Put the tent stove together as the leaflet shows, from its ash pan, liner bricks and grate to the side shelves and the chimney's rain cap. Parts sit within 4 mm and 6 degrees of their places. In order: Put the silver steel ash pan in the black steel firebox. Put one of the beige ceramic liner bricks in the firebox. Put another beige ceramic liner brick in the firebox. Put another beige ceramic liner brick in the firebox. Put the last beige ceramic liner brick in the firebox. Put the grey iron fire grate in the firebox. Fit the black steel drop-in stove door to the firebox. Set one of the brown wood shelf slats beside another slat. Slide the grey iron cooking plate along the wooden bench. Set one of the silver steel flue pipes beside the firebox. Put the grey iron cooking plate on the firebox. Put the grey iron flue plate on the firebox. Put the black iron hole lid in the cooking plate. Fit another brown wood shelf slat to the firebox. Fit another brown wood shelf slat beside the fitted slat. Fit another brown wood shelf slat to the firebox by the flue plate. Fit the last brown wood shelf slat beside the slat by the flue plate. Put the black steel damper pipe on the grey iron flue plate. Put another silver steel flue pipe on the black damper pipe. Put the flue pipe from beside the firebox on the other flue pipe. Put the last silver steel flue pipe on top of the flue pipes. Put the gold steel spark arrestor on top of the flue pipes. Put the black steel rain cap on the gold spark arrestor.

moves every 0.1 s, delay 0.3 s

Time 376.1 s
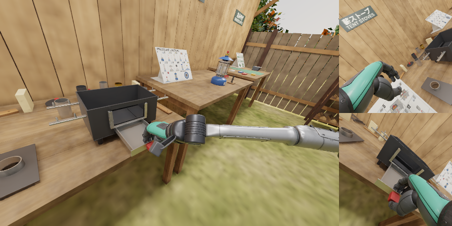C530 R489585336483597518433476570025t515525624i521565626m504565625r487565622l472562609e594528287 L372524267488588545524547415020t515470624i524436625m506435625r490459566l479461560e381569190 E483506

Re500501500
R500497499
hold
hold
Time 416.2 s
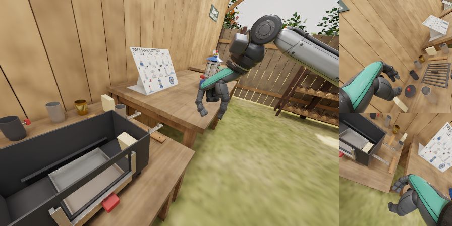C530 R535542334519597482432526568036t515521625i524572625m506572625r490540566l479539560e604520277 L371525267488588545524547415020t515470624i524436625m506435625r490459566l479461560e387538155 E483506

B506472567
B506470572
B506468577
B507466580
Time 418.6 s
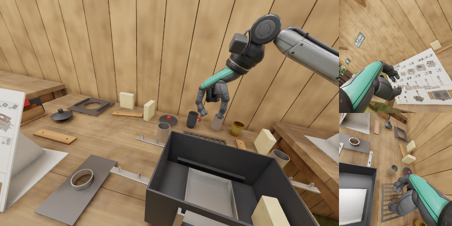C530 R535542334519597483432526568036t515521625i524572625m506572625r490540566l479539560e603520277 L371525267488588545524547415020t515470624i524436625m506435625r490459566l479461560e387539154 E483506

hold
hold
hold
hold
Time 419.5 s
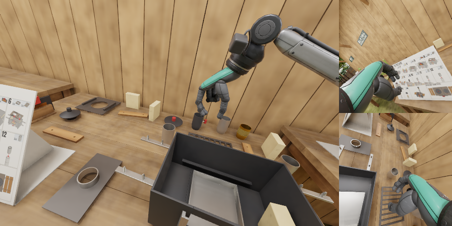C530 R535542334519597483432526568036t515521625i524572625m506572625r490540566l479539560e603520278 L371525267488588545524547415020t515470624i524436625m506435625r490459566l479461560e388539153 E483506

R537505510501527501500
R541506511501530500500
R541506511501531500500
R541507511502532500500
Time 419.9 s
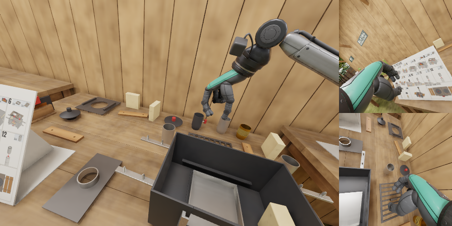C530 R541543336515597480445526580036t515521625i524572625m506572625r490540566l479539560e606522276 L371525267488588545524547415020t515470624i524436625m506435625r490459566l479461560e388539153 E483506

R541507511502532499500
R541507511501532499500
R541506511501531499500
R542506511501531499500e504502493
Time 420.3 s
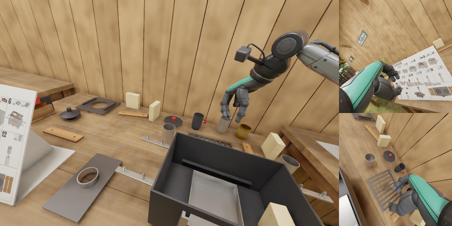C530 R558546340504597476484524596036t515521625i524572625m506572625r490540566l479539560e612525270 L371525267488588545524547415020t515470624i524436625m506435625r490459566l479461560e388539153 E483506

R542506511501531499500e503501494
R541506511502532499500e502500497
R540507511502532499500
R540506511501531499500
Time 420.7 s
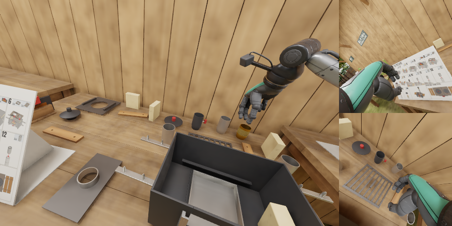C530 R574549345494597478528523593036t515521625i524572625m506572625r490540566l479539560e614528267 L371525267488588545524547415020t515470624i524436625m506435625r490459566l479461560e388539153 E483506

R541507510501531498500
R540507510501531498500
R540507510501532498500
R540506510501532498500
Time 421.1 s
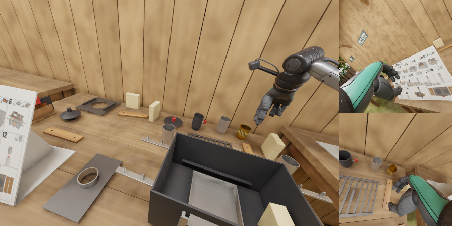C530 R591552350485598484566522572036t515521625i524572625m506572625r490540566l479539560e615528266 L371525267488588545524547415020t515470624i524436625m506435625r490459566l479461560e388539153 E483506

R540507511501531498500e491495512
R540508510500531498500e489493516
R539509510501531498500e485494518
R538512510501531498500
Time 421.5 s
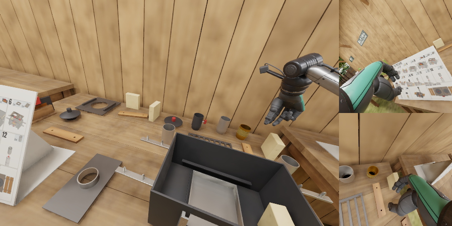C530 R608555354481598493591520536036t515521625i524572625m506572625r490540566l479539560e612528270 L371525267488588545524547415020t515470624i524436625m506435625r490459566l479461560e388539153 E483506

R536515511501529498500
R529519508500524498500
R520521506500518499500
R510514503500510499500
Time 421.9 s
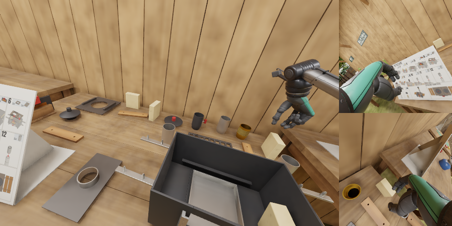C530 R624559359481598501598519493036t515521625i524572625m506572625r490540566l479539560e607525276 L371525267488588545524547415020t515470624i524436625m506435625r490459566l479461560e388538153 E483506

hold
R500500500
hold
hold
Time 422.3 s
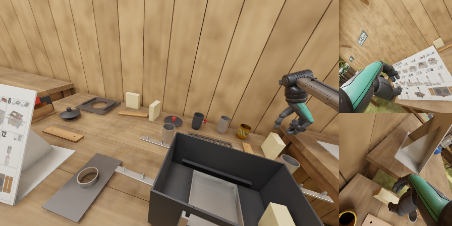C530 R633567361483598505593518467036t515521625i524572625m506572625r490540566l479539560e598527284 L371525267488588545524547415020t515470624i524436625m506435625r490459566l479461560e388538153 E483506

hold
R499500500
hold
hold
R500500500
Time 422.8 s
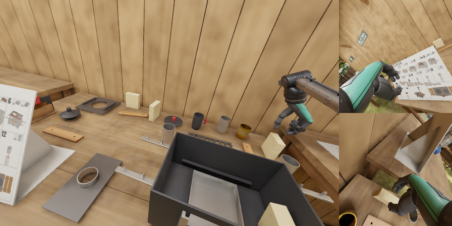C530 R633567361484599505593517467036t515521625i524572625m506572625r490540566l479539560e598527284 L371525267488588545524547415020t515470624i524436625m506435625r490459566l479461560e388539153 E483506

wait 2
R502510503t500495500i500505500m500505500
R503520505501499500500
R502527504
R501526501m500502500
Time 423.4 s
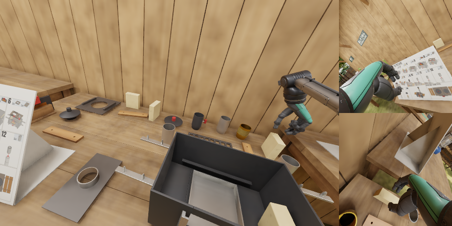C530 R633567362484599506593517467036t515521625i524572625m506572625r490540566l479539560e598527284 L371525267488588545524547415020t515470624i524436625m506435625r490459566l479461560e388539153 E483506

R500521500
R500515500
R500508500
hold
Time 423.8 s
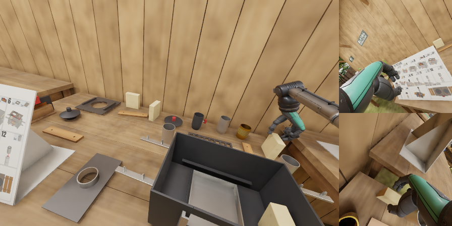C530 R634578363484598506593517467046t515517625i524577625m506577625r490540566l479539560e598531285 L371525267488588545524547415020t515470624i524436625m506435625r490459566l479461560e388538153 E483506

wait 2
Rt500506500i500496500m500495500
hold
Ri500496500m500495500
Rt500505500i500496500m500495500
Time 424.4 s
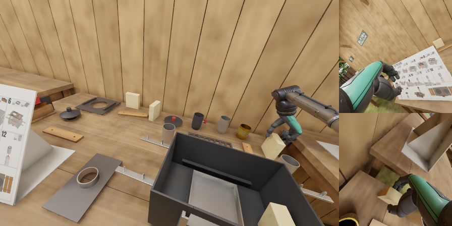C530 R634581363484598506593517468046t515516625i524577625m506578625r490540566l479539560e599532285 L371525267488588545524547415020t515470624i524436625m506435625r490459566l479461560e388539153 E483506

Rt500504500i500496500m500495500
Rt500504500i500496500m500495500
Rt500505500i500496500m500495500
Rt500500499i500496500m500501500
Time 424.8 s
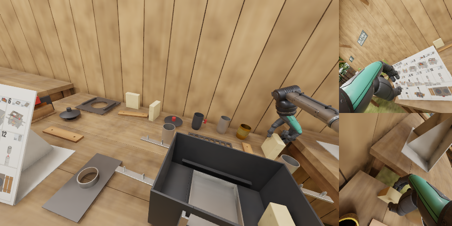C530 R634581363484598506593517468034t515523625i524572625m506572625r490540566l479539560e599532285 L371525267488588545524547415020t515470624i524436625m506435625r490459566l479461560e388539153 E483506

Rt500507499i500498500m500497499
Rt502522493i499492498m500490496r500500498l500501498
Rt504535486i498485495m499483493r500500497l501500497
Rt505538483i497482493m499480491l501501497
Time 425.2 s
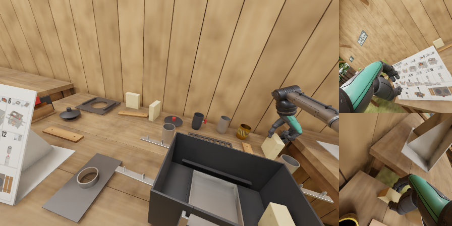C530 R634581363484598506593517468029t515524625i524568625m506569626r490540566l479539560e599532285 L371525267488588545524547415020t515470624i524436625m506435625r490459566l479461560e388539153 E483506

Ri497481493m499479491r500500497l501501497
R500499500t504536484i498480493r500500497
Rl500500498
Rr500500497l500500498
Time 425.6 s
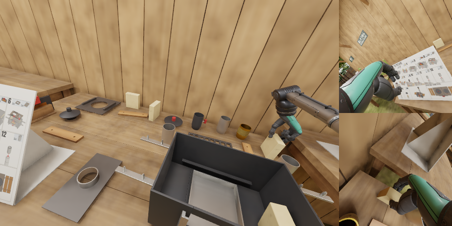C530 R634581363484598506593517468024t515529624i523568625m506568625r490540563l479540557e599532284 L371525267488588545524547415020t515470624i524436625m506435625r490459566l479461560e388539153 E483506

hold
Ri497481494r500501497l500501498
R500497500
R500494500
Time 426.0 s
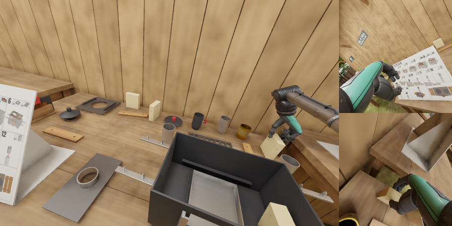C530 R634581363484598506593517468024t515529624i524568625m507568625r490540560l479540554e599532285 L371525267488588545524547415020t515470624i524436625m506435625r490459566l479461560e388539153 E483506

R500488499r500501499l500501498
R500482499
R498476499
R493471498500498501500r500501499
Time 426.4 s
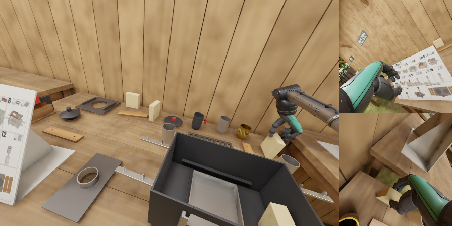C530 R634580363484598506593517468024t515529624i524568625m507568625r490541557l478541552e598532285 L371525267488588545524547415020t515470624i524436625m506435625r490459566l479461560e388538153 E483506

R485467496500497501500e505485494
R477463493500495501500e510484488
R466459490500493501500
R459458488500492501500
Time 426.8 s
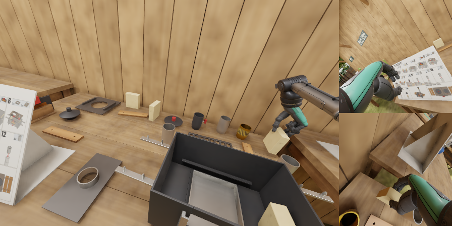C530 R632570362483598506593518469024t515529624i524568625m507568625r490542556l478542551e598529284 L371525267488588545524547415020t515470624i524436625m506435625r490459566l479461560e388538153 E483506

R455460488500492502500
R456465488500492502500e503482492 Le500500501
R462477489500493502500e502480491
R469492490499494502500e503488492
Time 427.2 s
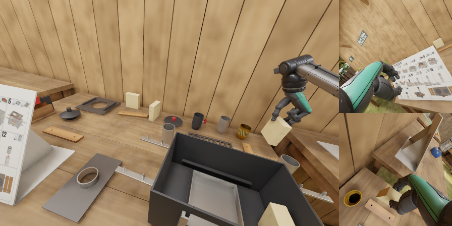C530 R617554359482598505596519478024t515529624i524568625m507568625r490542556l478542550e603524280 L371525267488588545524547415020t515470624i524436625m506435625r490459566l479461560e388539153 E483506

R479503493e503499495
R490504497499498501500e501499499
hold
R500498500
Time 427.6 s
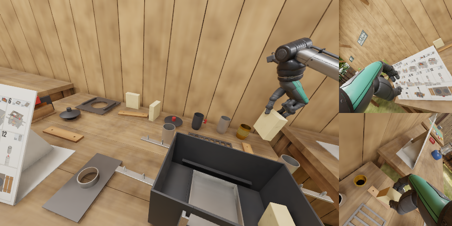C530 R603547355480598503597521487024t515529624i524568625m507568625r490542556l478542550e604518276 L371525267488588545524547415020t515470624i524436625m506435625r490459566l479461560e388539153 E483506

hold
B500501498
B499506492
B499513482
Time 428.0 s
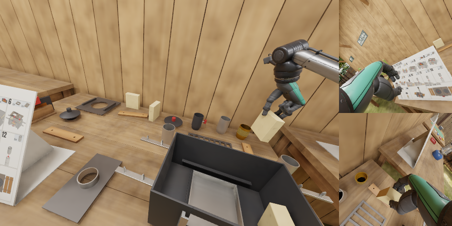C530 R601548354479598503597521488024t515529624i524568625m507568625r490542556l478542550e605518276 L371525267488588545524547415020t515470624i524436625m506435625r490459566l479461560e388539153 E483506

B498520472
B498526463
B497533454
B497539445
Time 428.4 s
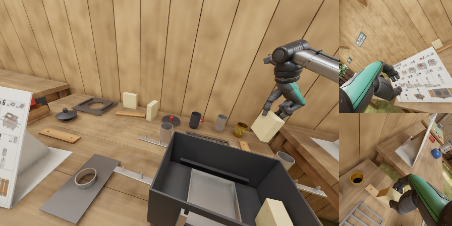C530 R601548354479598503597521488024t515529624i524568625m507568625r490542556l478542550e604518277 L371525267488588545524547415020t515470624i524436625m506435625r490459566l479461560e389539152 E483506

B497544437
B497549431
B497553425
B497556420
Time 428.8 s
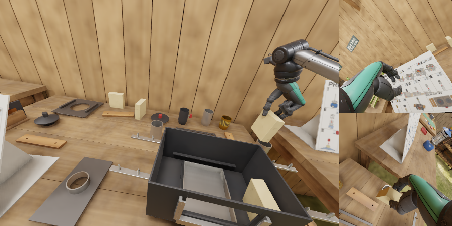C530 R601548354479598503597521488024t515529624i524568625m507568625r490542556l478542550e604518279 L371525267488588545524547415020t515470624i524436625m506435625r490459566l479461560e391539151 E483506

B497558416
B497560415
B497561414
B497561414
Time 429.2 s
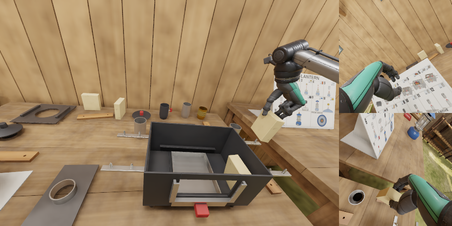C530 R601548354479598503597521488024t515529624i524568625m507568625r490542556l478542550e604518280 L371525267488588545524547415020t515470624i524436625m506435625r490459566l479461560e392539151 E483506

B497560415
B498559417
B498556421
Rt505535485i497480493r499501500 B497552426
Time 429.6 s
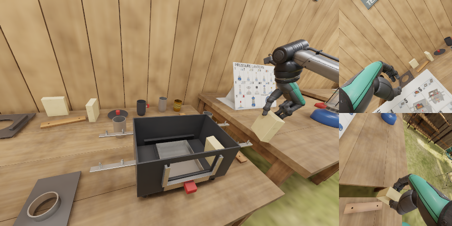C530 R601548354479598503597521488024t515529624i524568625m507568625r490542556l478542550e605518280 L371525267488588545524547415020t515470624i524436625m506435625r490459566l479461560e392539151 E483506

B497547432
B497543438
B497538447
B497532455
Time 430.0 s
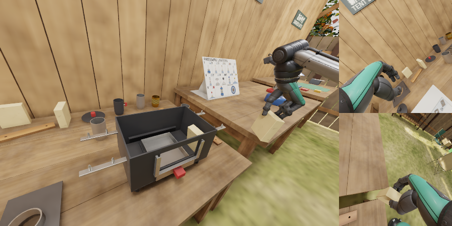C530 R601548354479598503597521488024t516528624i523568625m506568625r490543556l478542550e605518279 L371525267488588545524547415020t515470624i524436625m506435625r490459566l479461560e391539151 E483506

B498525464
B498518474
B499511484
Rt502536484 B499505493
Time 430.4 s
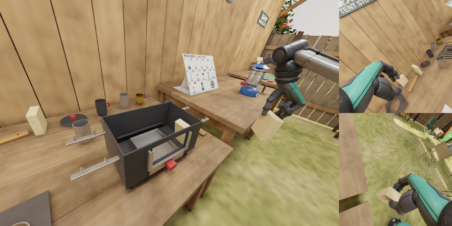C530 R601547354479598503597521488024t517528624i523568625m506567625r490543556l478542550e605518278 L371525267488588545524547415020t515470624i524436625m506435625r490459566l479461560e390539152 E483506

hold
hold
hold
hold
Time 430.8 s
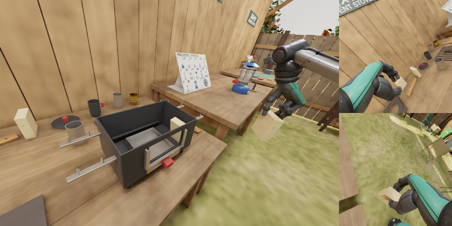C530 R601548354479598503597521488024t516528624i523568625m506567625r490543556l478542550e605518276 L371525267488588545524547415020t515470624i524436625m506435625r490459566l479461560e388539153 E483506

R492488497500498500500e498491498
R483478495500496501500e495482497
R469473491500494501500e494477494
R457477488500492501500e493478495
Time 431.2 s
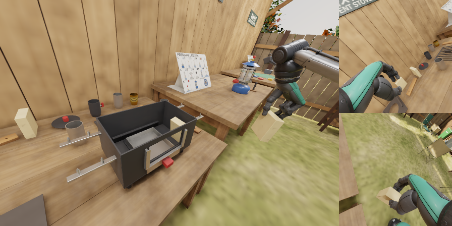C530 R601548354479598503597521488024t516528624i523568625m506567625r490543556l478542550e605518276 L371525267488588545524547415020t515470624i524436625m506435625r490459566l479461560e388539153 E483506

R447482486500490502500e492480496
R441485484500489503500e490483500
R437487483499488503500e488484501
R436487483499488503500e485485504
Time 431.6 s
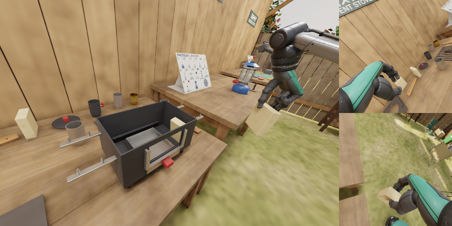C530 R587538351477597501597523498024t516528624i523568625m506567625r490543556l478542550e602510274 L371525267488588545524547415020t515470624i524436625m506435625r490459566l479461560e388539153 E483506

R436488483499488503500e482486507
R436488483500488503500t502535485i499480493e479486508
R436488483499487503500e476485508
R437488484499487503500e472486509
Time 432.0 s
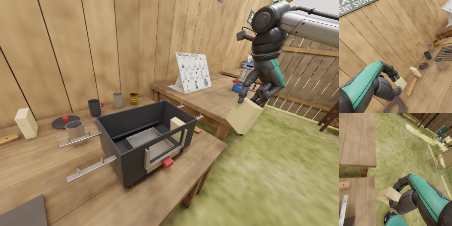C530 R561533344474597497596526514024t516528624i523568625m506567625r490543556l478542550e598503275 L371525267488588545524547415020t515470624i524436625m506435625r490459566l479461560e388539153 E483506

R436488484499488503500e469486509
R436489483499488502500e466487509
R436488483499488502500e464487508
R436487484499488503500e461488507
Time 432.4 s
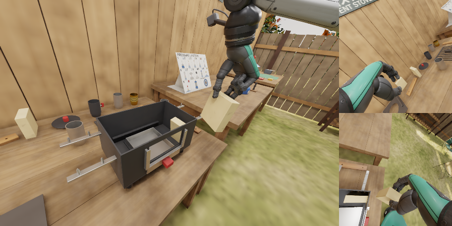C530 R535528337472596492591529530024t515528624i525567625m507568625r490543556l478542550e588497278 L371525267488588545524547415020t515470624i524436625m506435625r490459566l479461560e388538153 E483506

R436488484499488503500e459490506
R437489484499488503500e457492504
R437492483499488503500e455493502
R439497484499488503500e455497502
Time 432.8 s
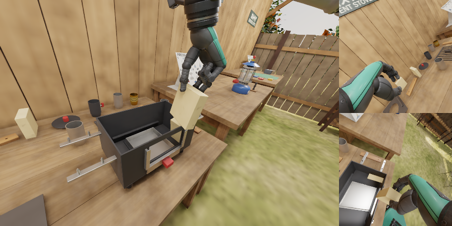C530 R509524330472595486584532544024t515528624i525567625m507568625r490543556l478542550e573492281 L371525267488588545524547415020t515470624i524436625m506435625r490459566l479461560e388539153 E483506

R446506486499489502500e462501502
R456516488499491502500t505536485i497482494e471506503
R471525493499494502500e485508505
R485527496500496501500
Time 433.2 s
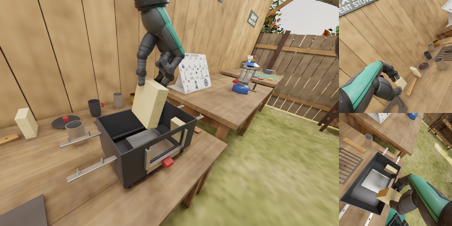C530 R484522323472594480574535557024t515528624i525567625m507568625r490543556l478542550e555489283 L371525267488588545524547415020t515470624i524436625m506435625r490459566l479461560e388539153 E483506

R495517499500498501500
hold
hold
hold
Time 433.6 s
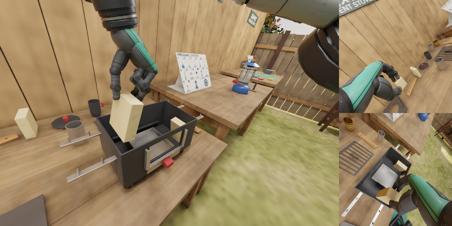C530 R473532320473593477569536563024t515528624i525567625m507567625r490543556l478542550e546492284 L371525267488588545524547415020t515470624i524436625m506435625r490459566l479461560e388539153 E483506

hold
hold
R501499499
hold
R501498499
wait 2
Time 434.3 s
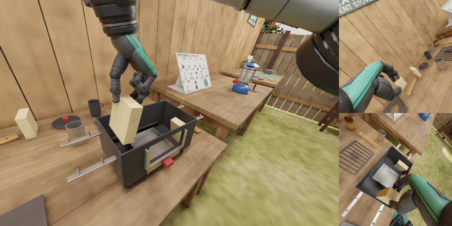C530 R473532320472593476568537563024t515528624i525567625m507567625r490543556l478542550e547492285 L371525267488588545524547415020t515470624i524436625m506435625r490459566l479461560e388539153 E483506

hold
R497510500500500497500
R494522500500500494500
R494534499
